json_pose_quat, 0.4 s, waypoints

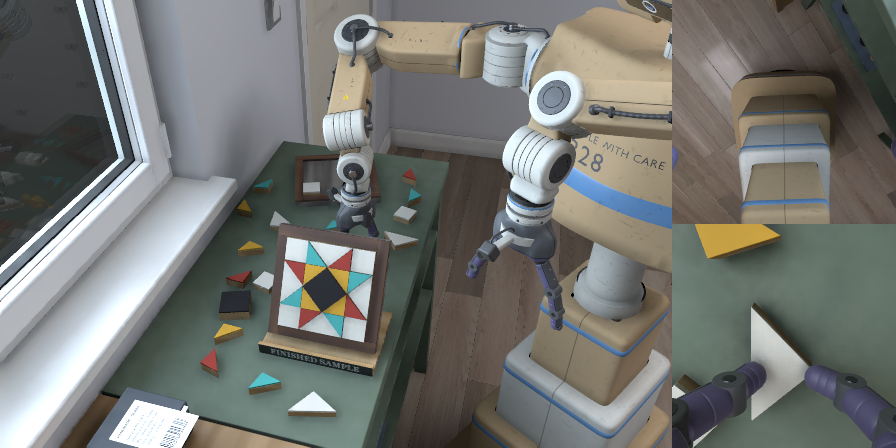R 273 -430 851, 0 0 -100, -100 9 0, 23, tips 0 -19 146, 0 21 147. L 347 -11 1073, 0 0 -100, 0 -100 0, 126, tips 0 75 146, 0 -74 147. Base. Camera 985 342 1730, -52 -61 -60, -75 66 -3
{"right": {"position": [0.273, -0.430, 0.851], "rotation": [0.001, 0.674, -0.739, -0.001], "gripper": 0.023, "thumb": [0.000, -0.019, 0.146], "index": [0.000, 0.021, 0.147]}, "left": {"position": [0.347, -0.011, 1.073], "rotation": [0.000, -1.000, 0.000, 0.001], "gripper": 0.126, "thumb": [0.000, 0.075, 0.146], "index": [0.000, -0.074, 0.147]}, "base": [0.000, 0.000, 0.000]}

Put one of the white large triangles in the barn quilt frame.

{"right": {"position": [0.273, -0.431, 0.868], "rotation": [0.001, 0.677, -0.736, -0.002], "gripper": 0.008, "thumb": [0.000, -0.005, 0.141], "index": [0.000, -0.001, 0.138]}, "left": {"rotation": [0.000, -1.000, 0.000, 0.000]}}
